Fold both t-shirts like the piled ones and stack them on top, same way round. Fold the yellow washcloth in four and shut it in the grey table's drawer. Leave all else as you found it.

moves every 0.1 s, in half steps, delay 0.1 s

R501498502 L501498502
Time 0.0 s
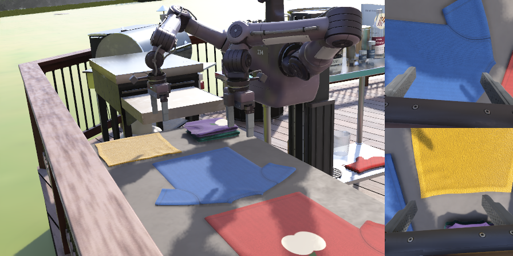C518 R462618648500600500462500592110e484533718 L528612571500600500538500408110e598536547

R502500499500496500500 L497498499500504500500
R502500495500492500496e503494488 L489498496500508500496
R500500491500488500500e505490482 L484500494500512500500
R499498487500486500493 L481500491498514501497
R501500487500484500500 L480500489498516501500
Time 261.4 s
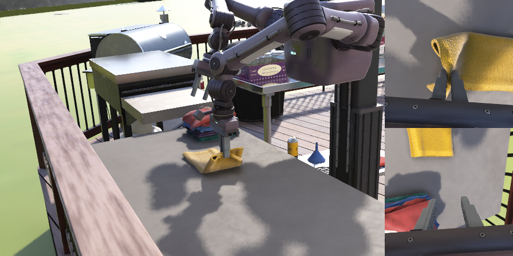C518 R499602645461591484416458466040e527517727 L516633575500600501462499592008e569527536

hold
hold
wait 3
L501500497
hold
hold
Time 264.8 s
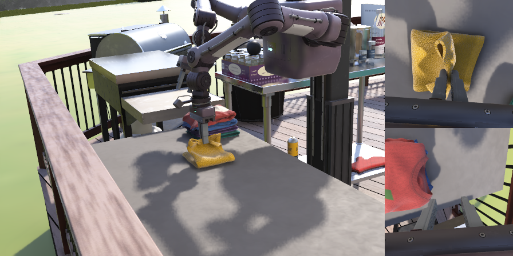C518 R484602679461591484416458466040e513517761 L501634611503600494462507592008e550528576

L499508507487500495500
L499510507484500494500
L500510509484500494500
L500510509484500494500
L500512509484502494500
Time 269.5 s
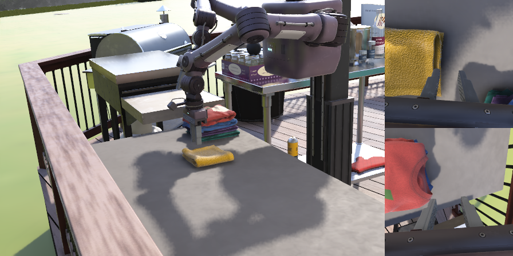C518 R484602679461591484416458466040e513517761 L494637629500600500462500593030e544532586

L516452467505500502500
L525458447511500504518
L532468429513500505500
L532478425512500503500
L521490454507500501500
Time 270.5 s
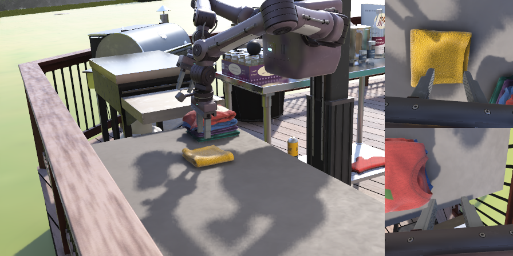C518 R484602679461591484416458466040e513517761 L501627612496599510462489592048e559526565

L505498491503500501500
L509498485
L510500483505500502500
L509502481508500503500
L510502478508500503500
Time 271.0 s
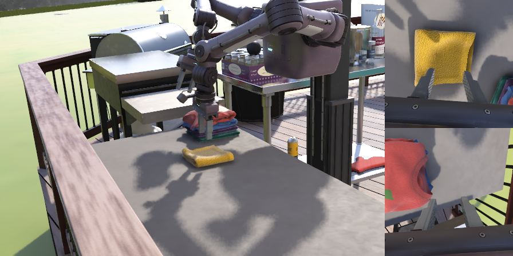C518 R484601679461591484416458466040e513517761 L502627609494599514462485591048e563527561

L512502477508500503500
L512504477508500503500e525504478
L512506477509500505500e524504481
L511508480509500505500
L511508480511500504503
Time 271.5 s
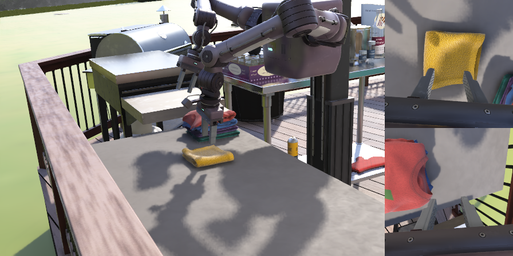C518 R484601679461591484416458466040e513517761 L505629602491597522463476590048e571529554

L510510483511500504500
L508512483511500504500
L508514483511500504500
L507516486511500504500
L509522490511500504500
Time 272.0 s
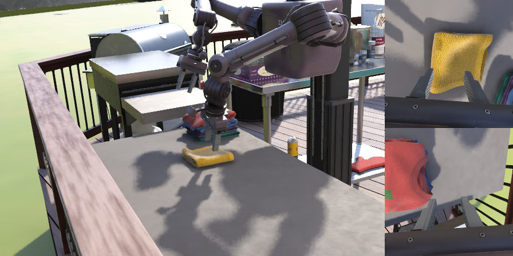C518 R484601679461591484416458466040e513517761 L507633598487594532464466587051e578533549

L507524490511500504500
L504526494509500505500
L503524497508500503500
L502524499505500502500
L501522502
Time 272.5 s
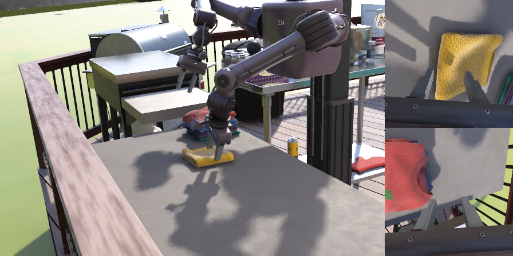C518 R484601679461591484416458466040e513517761 L507640596484591539466458584051e581539548

L503520501
L501516502
L502516504
L500514504500500500493
L500508504
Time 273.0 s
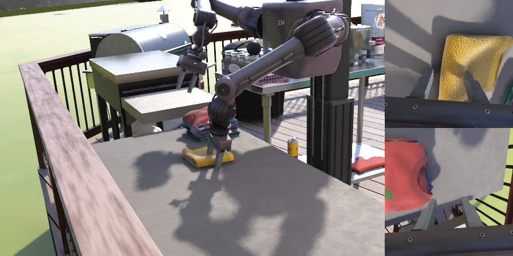C518 R484601679461591484416458466040e513517761 L507645597484591539466458584051e579541548

L501504506500500500487
L499504507
L498502505500500500493
L499502507
L501502506501500502491
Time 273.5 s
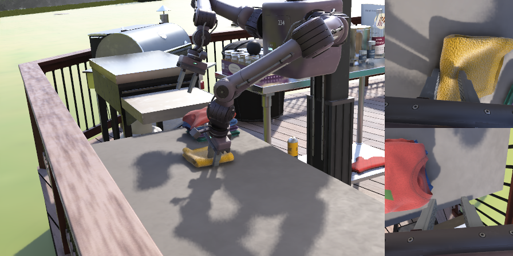C518 R484601679461591484416458466040e512517761 L506646598485591539465458584031e578542549

L499502507
L500502504500500500495
L501502506
L501502506500500500493
L501504506
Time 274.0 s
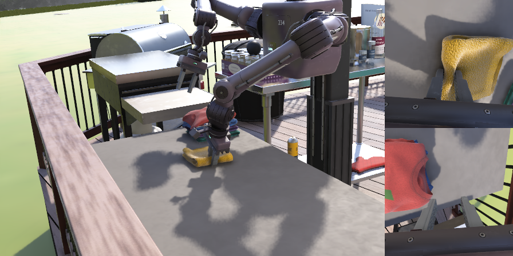C518 R484601679461591484416458466040e513517761 L506647599484591539466458584013e577543549

L501504506500500500494
L501504506
hold
hold
L501504502500500500495
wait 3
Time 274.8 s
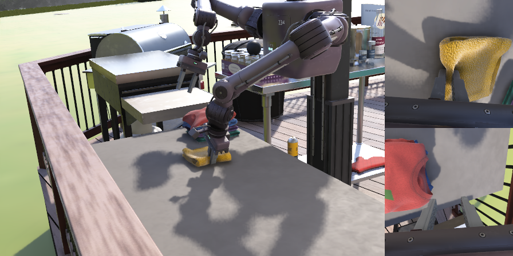C518 R484601679461591484416458466040e512517761 L505647600484590540466457584010e577543549

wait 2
R501500497 L503496503497500499500
R500500496499500503500 L503486503495500498500
R499500494498500505500 L503480503495500498500
R500500491498500505500 L501472502495500498500
R500500489498500505500 L501468502495500498500e492474506
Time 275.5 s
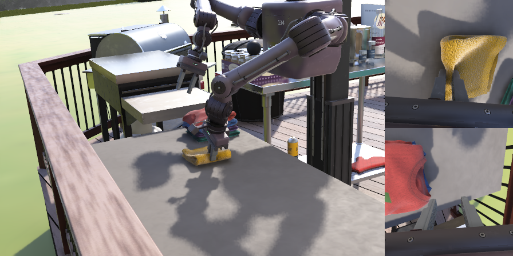C518 R484602677459589483417455466040e512517759 L505643601485592536465461585010e576540550

R500500489498500505500 L501466502495500498500
R500500489496500506500 L502464504495500498500
R499500487496500506500 L500460504494500496500
R499500487497500508500 L500458504491500495500
R498500486497500508497 L501458506489500496500
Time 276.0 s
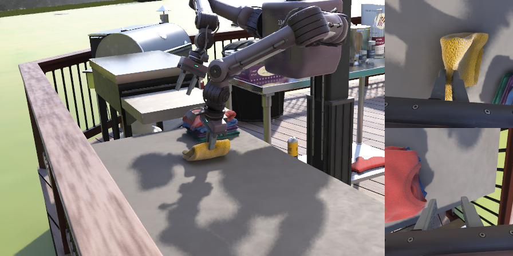C518 R483602674453586480420449468040e510516756 L505632601488594531464467587010e575533551

R500502485499500507500 L499458507489500496500
R498500486497500508500 L497456508489500496500
R498500486497500508500 L498456510489500496500
R498500486497500508500 L500454511489500494500
R498500486497500508500 L500454509487500495500
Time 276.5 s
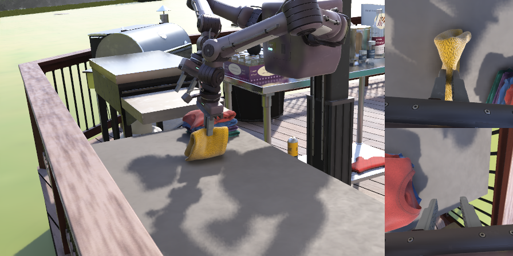C518 R482603670447582478424443469037e507515751 L504620604492597521463477590010e572525555

R500500485497500508500 L499454507488500497500
R500500485497500508500 L500454504489500496500
R499500483497500508500 L502454504489500496500e487466525
R498502486497500508500 L501456502489500496500e488466527
R499500487496500506500 L501458502491500495500
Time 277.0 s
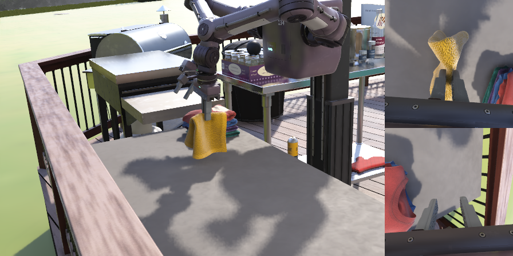C518 R481603665441577476428437471037e505515746 L504608605495599511462488592010e569516561

R499500487496500506500 L501458502492500497500
R498500486499500507497 L503460501492500497500
R501500487499500507500e492496477 L503462501494500496500
R501500487498500505500e495496483 L502464499494500496500
R500500489498500505500e496500486 L502468499492500497500e495470524
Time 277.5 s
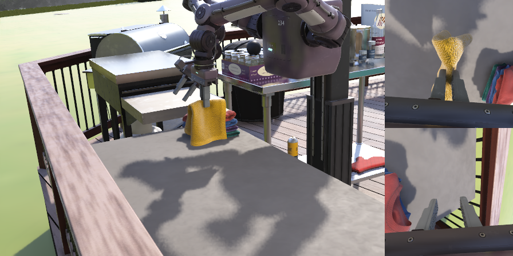C518 R480604661437573474432432472034e503515740 L503597605499600504462495592010e568510566

R499500492498500505500e494502487 L504472500493500499500e500464529
R500500496498500505500 L503474501495500498500e499472522
R502498495 L503478501497500497500
L504488498497500499500
hold
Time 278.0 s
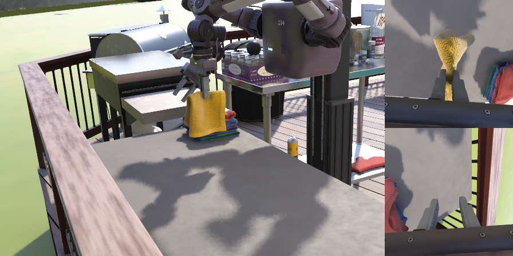C518 R479604660435571473434429473034e502515738 L504591605500600500462500593010e568504570

R502500499
hold
hold
hold
hold
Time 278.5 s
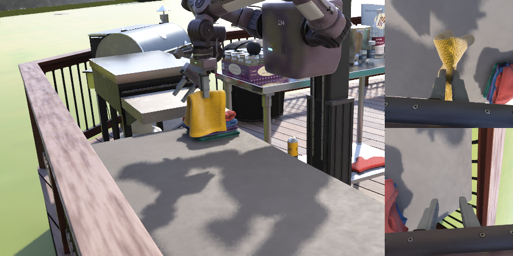C518 R479604660435571473434430473034e502515737 L504591605500600500462500593010e568504570

hold
B498500500
B491502500
B481504500
B471506500
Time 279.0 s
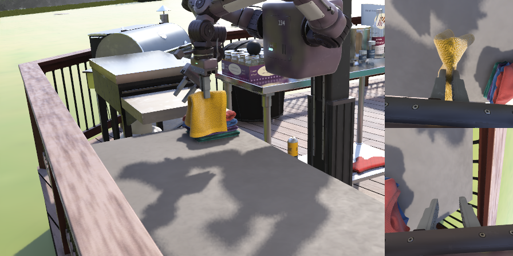C518 R482605660435571474434430473034e506515738 L506592605501600500462500592010e572504571

B462507500
B454508500
B447510500
B443511500
B439511500
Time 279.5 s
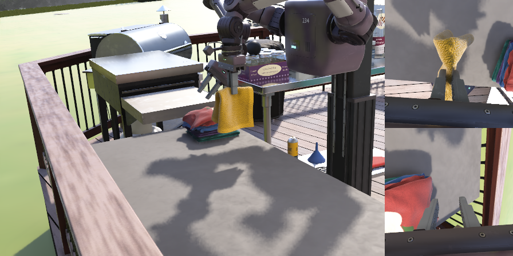C518 R510604666435571473434429473034e533515744 L534591611500600500462500593010e599504576

B436512500
B435512500
B436512500
B438512500
B441511500
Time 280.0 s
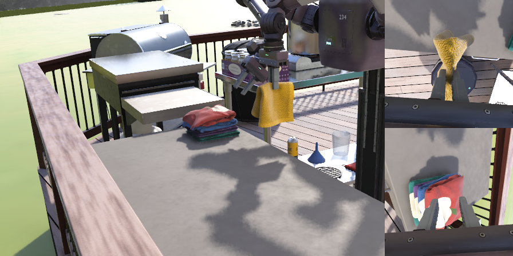C518 R546604673435571473434429473034e568515751 L570591619500600500462500593010e634504584

B447510500
B453509500
R500500500 B461507500
B469506500
B478504500
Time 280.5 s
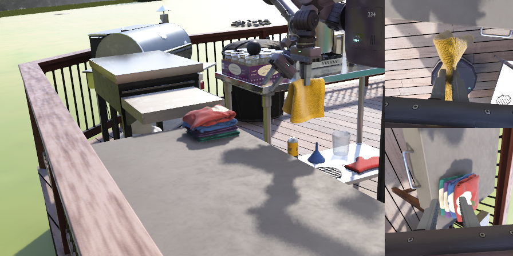C518 R570604678435571473435429473034e593515756 L595591624500600500462500593010e659504589

B487502500
hold
hold
hold
hold
